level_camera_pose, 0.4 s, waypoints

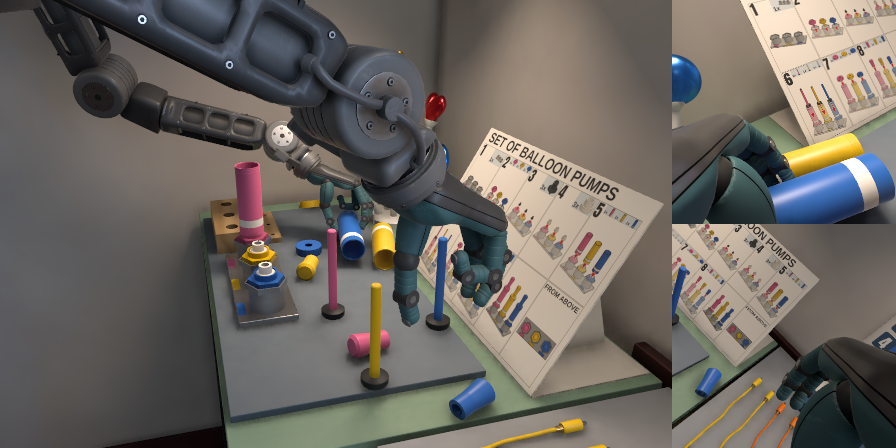R 96 270 468, 1 100 -1, 86 0 51, 59, tips 15 10 124, 24 84 125, 6 84 125, -10 40 66. L 21 462 1101, 18 92 -34, -98 17 -5, 38, tips 15 -20 124, 24 -73 125, 6 -73 125, -10 -40 61. Base. Camera 1285, 0 38 92, 100 1 0
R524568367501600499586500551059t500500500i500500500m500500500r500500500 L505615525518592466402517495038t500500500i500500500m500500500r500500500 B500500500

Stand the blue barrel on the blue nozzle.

L493596520517594471401517496023t503464488i498519495m499519493r500499496
